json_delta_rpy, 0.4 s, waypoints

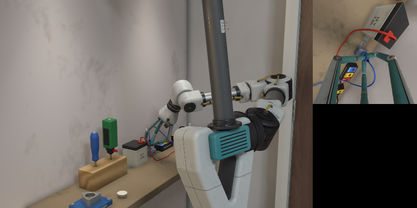R 642 -251 57, 53 16 -83, 79 26 55, 8, tips 0 -5 195, 12 4 197, -12 4 197. Base. Camera -611 755 590, 75 -62 -22, -64 -77 -2

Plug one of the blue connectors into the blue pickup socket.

{"arm": {"position": {"x": 4.3, "y": 1.5, "z": -2.8}, "grip": 0.11, "thumb": {"thumb_x": 0.0, "thumb_y": 6.1, "thumb_z": -2.5}, "index": {"index_x": -36.0, "index_y": -8.0, "index_z": -17.0}, "middle": {"middle_x": 36.0, "middle_y": -8.0, "middle_z": -17.0}}, "base": {"forward": 0.0, "left": 0.1, "turn_left": 0.0}}
